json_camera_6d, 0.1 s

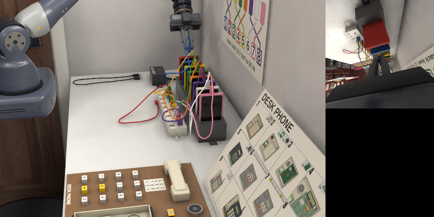R 94 -227 1676, 12 94 -31, 99 -8 14, 11. Base. Camera 1535, -1 -90 -44
{"arm": {"position": [0.094, -0.227, 1.676], "rotation": [-0.107, 0.319, 0.942, 0.987, -0.083, 0.140], "gripper": 0.011}, "base": [0.000, 0.000, 0.000]}

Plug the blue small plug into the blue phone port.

{"arm": {"position": [0.094, -0.227, 1.676], "rotation": [-0.106, 0.319, 0.942, 0.987, -0.083, 0.140], "gripper": 0.000}, "base": [0.000, 0.000, 0.000]}
